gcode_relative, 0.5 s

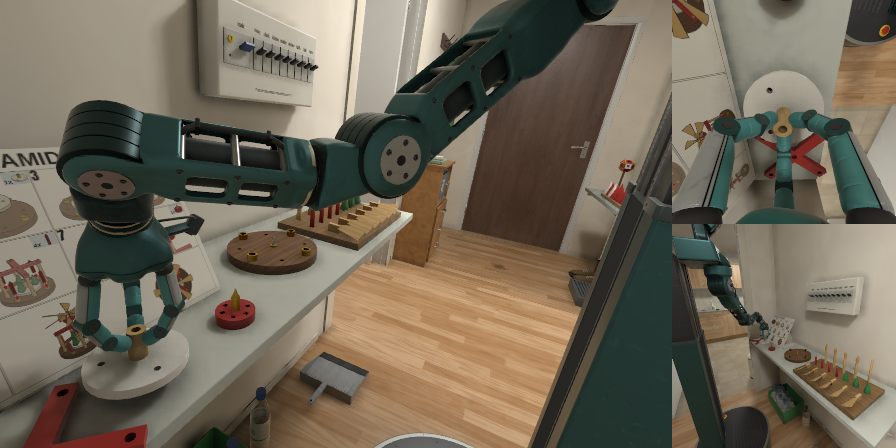R 399 424 831, 0 0 -100, -92 39 0, 15, tips 0 -17 152, 13 8 151, -14 8 151. Base. Camera 21 573 1112, 52 -79 -32, -81 -58 9

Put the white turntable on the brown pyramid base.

G91 G1 X8.8 Y-20.5 Z89.9 A0.2 B-0.1 C0.9 S0.0
M100 (thumb) 0.0 4.9 -2.9
M100 (index) -5.3 -3.2 -5.0
M100 (middle) 4.8 -3.2 -4.1
